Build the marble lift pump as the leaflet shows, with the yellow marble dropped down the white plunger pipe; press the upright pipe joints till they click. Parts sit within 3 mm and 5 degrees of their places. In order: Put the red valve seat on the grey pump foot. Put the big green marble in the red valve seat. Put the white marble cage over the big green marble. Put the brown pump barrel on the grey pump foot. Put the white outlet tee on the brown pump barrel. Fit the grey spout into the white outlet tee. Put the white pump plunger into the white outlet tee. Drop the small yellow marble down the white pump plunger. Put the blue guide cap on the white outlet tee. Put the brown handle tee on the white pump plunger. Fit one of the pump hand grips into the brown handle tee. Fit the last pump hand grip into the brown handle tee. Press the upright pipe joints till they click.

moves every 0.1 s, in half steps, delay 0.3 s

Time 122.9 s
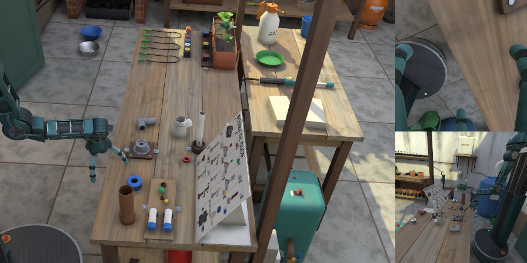C541 R429813553517599498559488420148t500416653i573542653m427542653e368741524

hold
R507486494503492488500t500506500i495497500m505497500
R516468487506478468500t500512500i490494500m510494500
R524448477506466453500t500511500i490494500m510494500
R531436471499460448500t500509500i491495500m509495500
R536430469493460454500t500506500i491495500m509495500
R538432470487460462500t500505500i491495500m509495500
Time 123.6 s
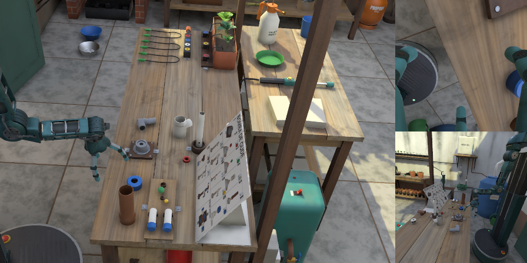C541 R432809551531595503565481426134t500425653i565538653m435538653e363741523

R534446475485468473500t500505500i491495500m509495500
R527462481486478481500t500507500i491495500m509495500
R515478489491488490500t500508500i490494500m510494500
R506490496t500508500i490494500m510494500
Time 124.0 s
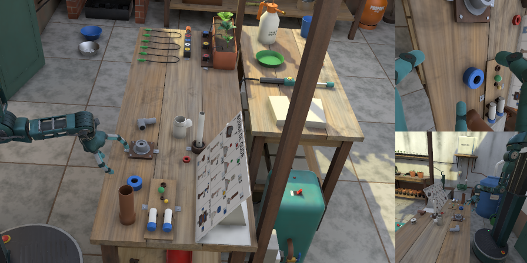C541 R440794545556582511574456449112t500433653i554531653m446531653e355742521

R500498500498500499500t500508500i490494500m510494500
Rt500508500i490494500m510494500
Rt500508500i489494500m511494500
R500500500t500509500i489494500m511494500 B499500504
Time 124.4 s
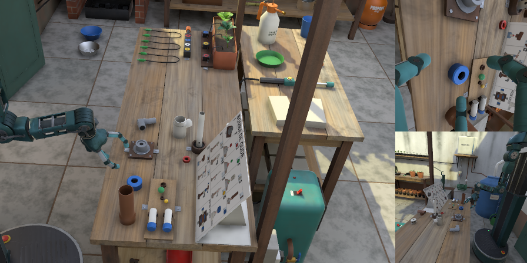C541 R443790543561579512574449457088t500443653i543525653m457525653e356742521

Rt500512500i495497500m505497500 B497500515
Rt500512500i495497500m505497500 B493500530
R497500501t500513500 B490500545
Rt500506498i490494497m510494497 B487499557
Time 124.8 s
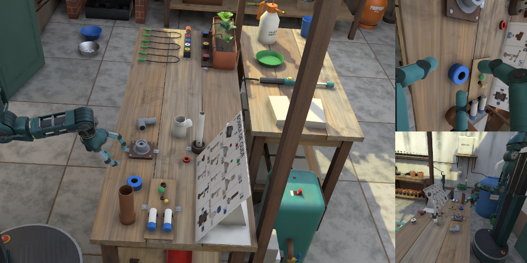C541 R443790544561579512575449457061t500454653i530518653m470518653e356742521

R497498503t500518493i475486488m525486488 B485499567
R497498501500498500500t500505499i496498499m504498499 B484499572
R500500500t500499502i508505503m492505503 B484499575
B484499575
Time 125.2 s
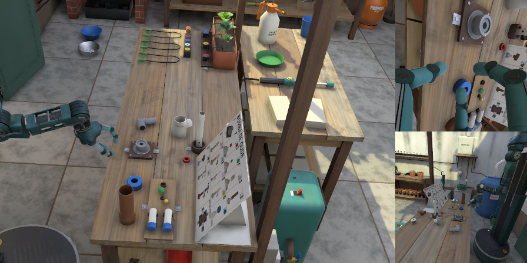C541 R433790557558579520580449468041t500467652i523513651m477513651e351742522

B484499571
B485499565
B487499555
B490499543
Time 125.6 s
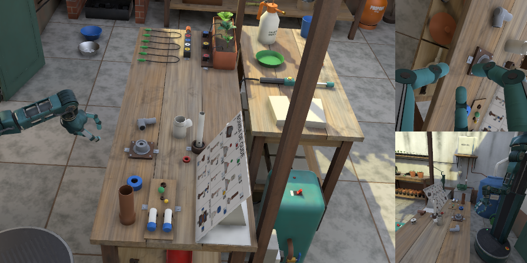C541 R415790575552579533585449487041t500470652i525514652m475514652e343742523

B494500528
R503500499 B498500513
R504500500500502500500 B503500503
B510500499
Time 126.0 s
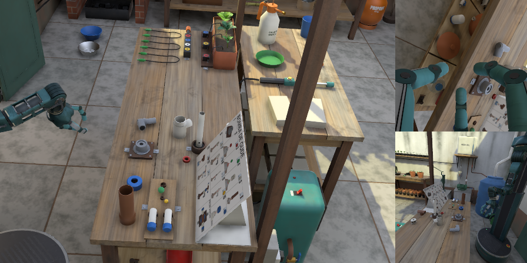C541 R400790585547579540586449500044t500470652i526515652m474515652e336742523

R502502501 B519500498
B527500498
B535500498
B543500499
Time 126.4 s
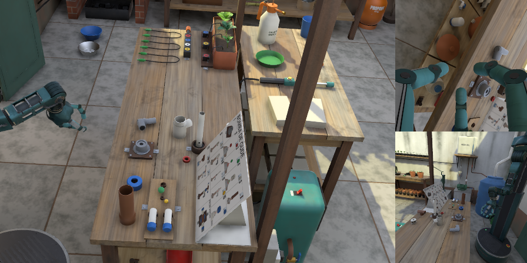C541 R401790587547578540586449500044t500470652i526515652m474515652e337742524

B550500499
B556500498
B561500497
B566500497
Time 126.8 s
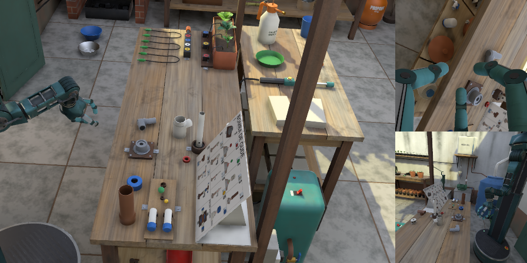C541 R412790598547578540586449499044t500470652i526515652m474515652e346742534

B569500497
B571500497
B573499497
B573499497
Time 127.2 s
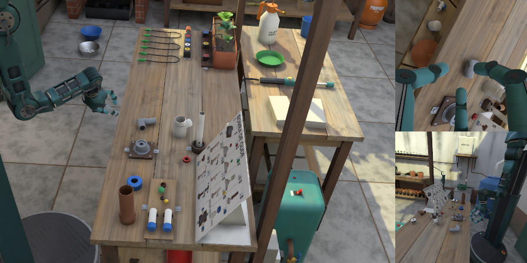C541 R431790616547578540586449499044t500470652i526515652m474515652e364742552

B573500499
B571500500
B568500498
B564500497
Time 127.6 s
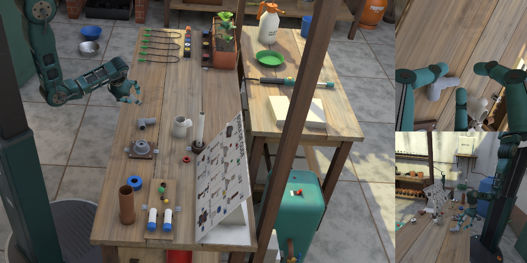C541 R454790638548579539586449498044t500470652i526515652m474515652e385742573

B559500498
B554500498
B548500498
B541500498
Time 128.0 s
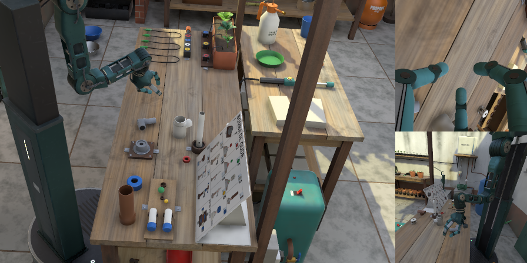C541 R474790658548579539586449498044t500470652i526515652m474515652e406742594

B533500498
B524500499
B516500499
hold
